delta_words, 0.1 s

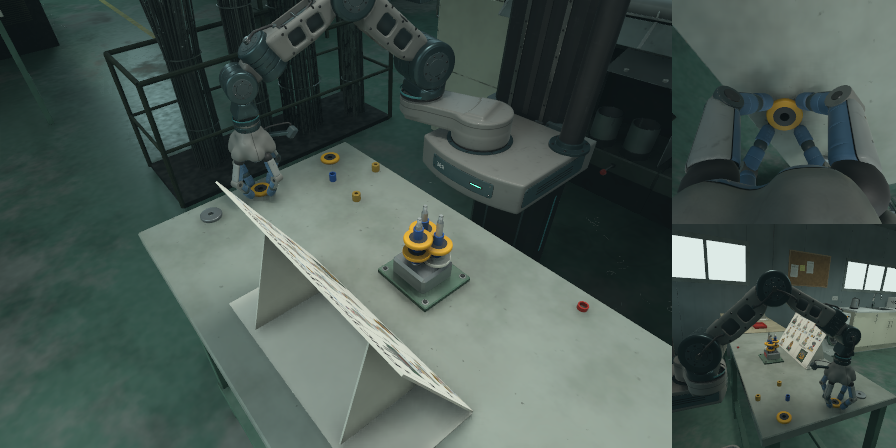R -228 634 897, 0 100 0, -60 0 -80, 48, tips 0 -33 157, 34 0 157, 0 34 157, -33 0 157. Base. Camera 1503, -4 65 76, 100 6 0

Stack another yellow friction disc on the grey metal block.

R up 7 tipaway 0 close 15t500503499i497500499m500496499r504500499 B500500500
